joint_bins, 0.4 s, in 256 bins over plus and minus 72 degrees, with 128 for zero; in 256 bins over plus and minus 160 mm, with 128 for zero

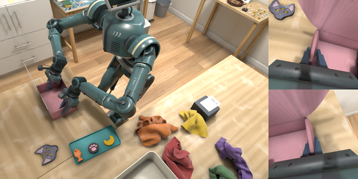R joints 65 36 -87 108 -146 78 -100, 506 -121 24, 54 -3 -84, -4 -100 1, 9. L joints 71 35 -92 110 -145 74 -97, 507 98 45, 58 -4 -81, -2 -100 4, 22. Torso joints 348. Base. Camera 639 759 985, -46 -45 -76, -78 62 10

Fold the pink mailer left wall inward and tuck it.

128 128 128 128 128 128 128 15 128 128 128 128 129 128 127 28 128 128 128 128
